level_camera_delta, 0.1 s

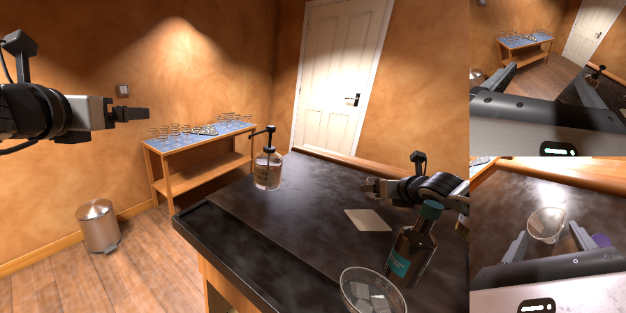R 442 352 544, 5 53 85, 100 0 -6, 76. L -231 86 401, 14 21 97, 99 0 -14, 110. Base. Head 0 24. Camera 387, 0 41 91, 100 0 0

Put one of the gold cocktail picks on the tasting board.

R498478475500501500500 L500500500 B500500500
